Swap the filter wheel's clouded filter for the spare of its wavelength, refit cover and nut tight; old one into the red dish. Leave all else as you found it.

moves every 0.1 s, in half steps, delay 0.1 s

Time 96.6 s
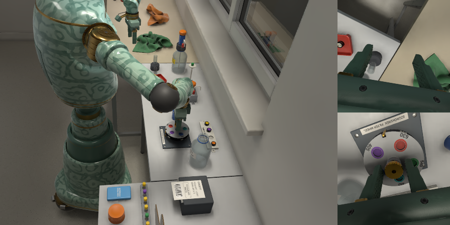C542 R527738494500600500494500600038e508649433 L464708633500600500461500592070e410635676

R500498500498436499500
hold
R500500500500496500500
R500500500500500500462
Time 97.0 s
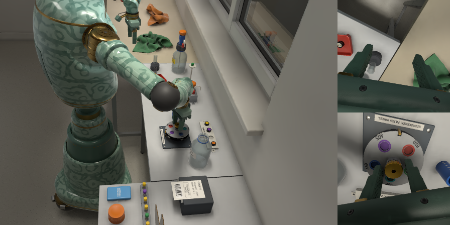C542 R527738494500600500447500585038e508648433 L464708633500600500461500592070e410635676

hold
hold
hold
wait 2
R498500499502546501500
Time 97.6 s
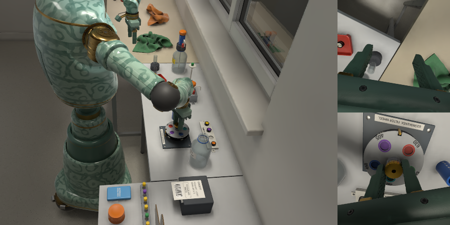C542 R527738494500600500447500585029e508648433 L464708633500600500461500592070e410635676

R498500499502594501500
R498500499502610501500
R498500499502610501500
R498500499502610501500e497504497
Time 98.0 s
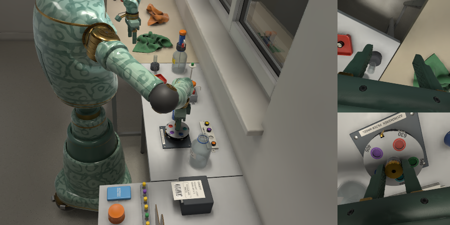C542 R527738494500600500510500600028e507649432 L464708633500600500461500592070e410635676

R498500499502610501500
R498500499503610500500
R498500499503610500500
R498500499503610500500
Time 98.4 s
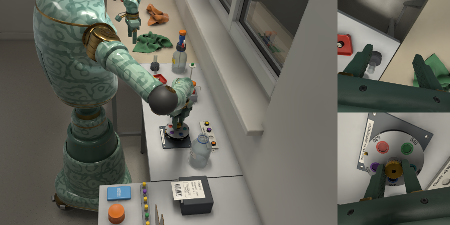C542 R527738494500600500580500560028e506651432 L464708633500600500461500592070e410635676

R498500499500612500500
R498500499500612500500
R498500499502610501500
R498500499502610501500e497502497
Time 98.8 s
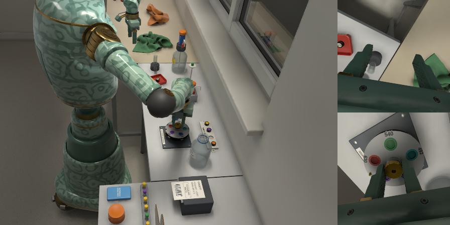C542 R527738494500600500598500480028e505653431 L464708633500600500461500592070e410635676

R498500499500610500500
R498500499500610500500
R498500499502610501500
R497500497502610501500
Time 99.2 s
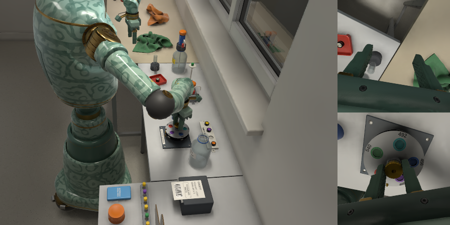C542 R527738494500600500560500420028e504654431 L464708633500600500461500592070e410635676

R498500499502612501500
R498500499502612501500
R498500499502610501500
R498498499502610501500
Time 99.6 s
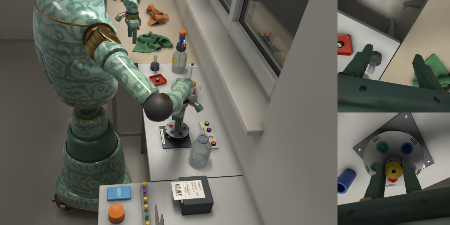C542 R527738494500600500480500402028e503657431 L464708633500600500461500592070e410635676

R498498499503610500500e495500496
R498498499503610500500
R498498499503610500500
R498498499502610501500
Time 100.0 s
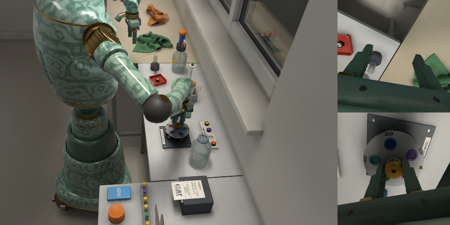C542 R527738494500600500409500458028e502658430 L464708633500600500461500592070e410635676

R498500499502602501510
R498498499500564500500
R498498499500524500500
hold
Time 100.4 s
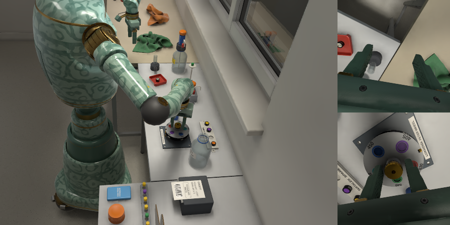C542 R527738493500600500401500516038e501660430 L464708633500600500461500592070e410635676

R502500501500492500500
R500500500500452500500
R499500502500410500500
R499498502498392499500
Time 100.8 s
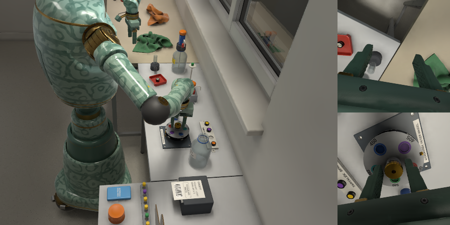C542 R527738493500600500400500492038e501660430 L464708633500600500461500592070e410635676

R500498500498390499500
R500500500500390500500
R500500500500390500500e507484501
R498500499498390499500
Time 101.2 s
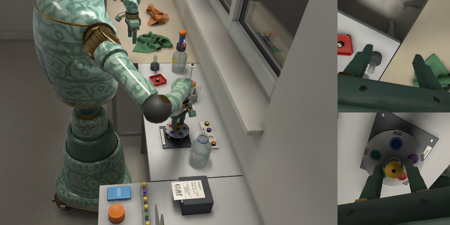C542 R527738494500600500439500421038e502658430 L464708633500600500461500592070e410635676

R500498500498390499500
R498498499500390500500
R500498500500390500500
R500500500498390499500
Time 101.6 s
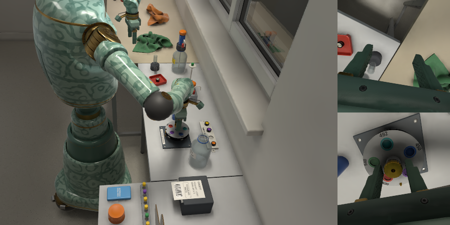C542 R527738493500600500517500401038e503656431 L464708633500600500461500592070e410634676

R499500502498390499500
R499500502500390500500
R500498500500390500500
R498500499498390499500e507488504
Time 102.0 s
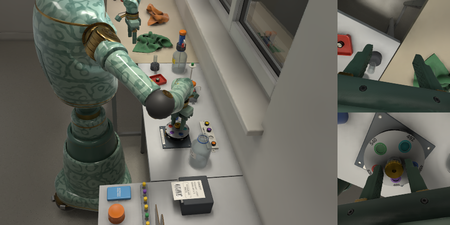C542 R527738494500600500585500447038e504654431 L464708633500600500461500592070e410634676

R500500500498390499500
R500498500500390500500
R500498500500390500500
R498500499498390499500
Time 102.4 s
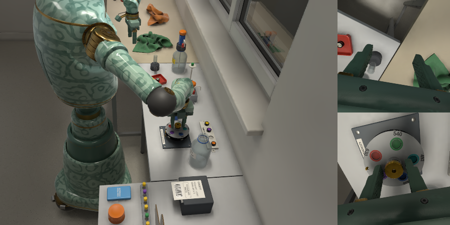C542 R527738494500600500596500527038e505652431 L464708633500600500461500592070e410635676

R500500500498390499500
R500498500497390500500
R500498500497390500500e509486505
R498500499500390500500
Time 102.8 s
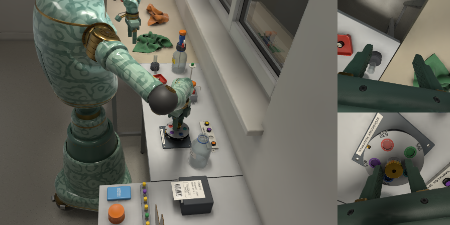C542 R527738494500600500545500589038e506651432 L464708633500600500461500592070e410635676

R500500500500390500500
R500500500498390499500
R500498500498396499500
R499498502500436500500
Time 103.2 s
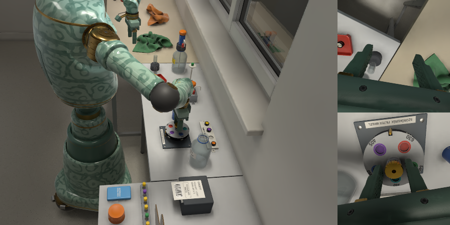C542 R527738493500600500464500593038e508648433 L464708633500600500461500592070e410635676

R499500502500478500500
R498500499
R498500499500500500462
hold
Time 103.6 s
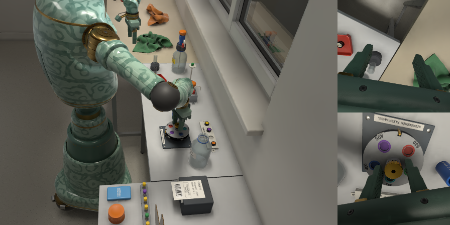C542 R527738494500600500447500585033e508648433 L464708633500600500461500592070e410635676

hold
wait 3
R500498500500546500500
R500498500500592500500
R500498500502608501500
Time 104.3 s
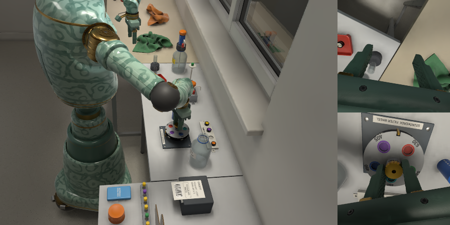C542 R527738493500600500459500591029e508648433 L464708633500600500461500592070e410635676

R500498500502608501500e498504499
R500498500502610501500
R500498500503610500500
R500498500503608500500
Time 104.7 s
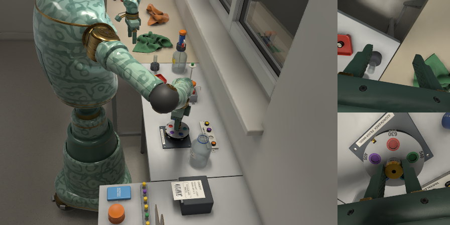C542 R527738494500600500539500592029e507650433 L464708633500600500461500592070e410635676

R498500499503608500500
R498500499503610500500
R498500499500610500500
R498500499500610500500
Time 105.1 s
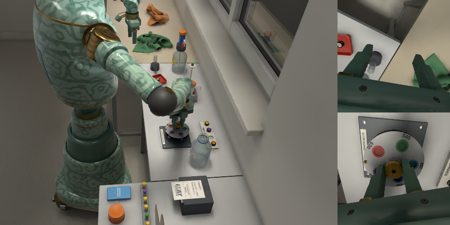C542 R527738494500600500594500534029e506652432 L464708633500600500461500592070e410635676

R498500499502608501500
R498500499502608501500e497502497
R497500497500610500500
R497500497500610500500
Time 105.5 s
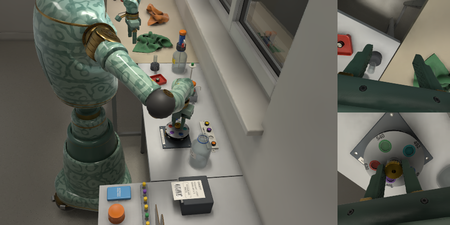C542 R527738494500600500589500454028e505654431 L464708633500600500461500592070e410635676

R497498497502608501500
R497500497502608501500
R497500497502610501500
R497498497502610501500
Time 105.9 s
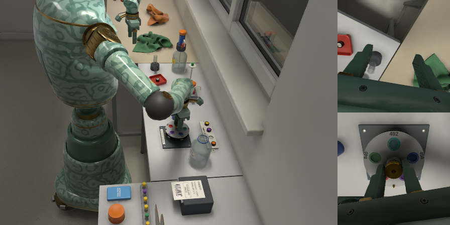C542 R527738494501600500527500404028e504655431 L464708633500600500461500592070e410635676

R497498497502608501500
R498498499502610501500
R498498499502604501500e498500499
R498498499502566501500
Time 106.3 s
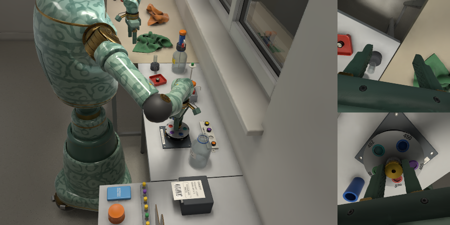C542 R527738494500600500448500415029e502658430 L464708633500600500461500592070e410635676

hold
hold
hold
R498500499500546500500
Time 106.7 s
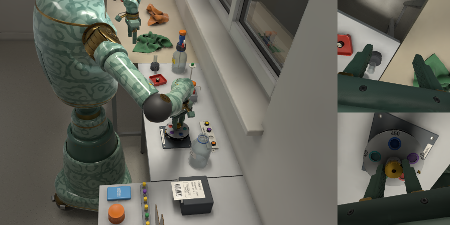C542 R527738494500600500426500433029e502657430 L464709633500600500461500592070e410635676

R498500499500582500500
R498500499500560500500
hold
hold
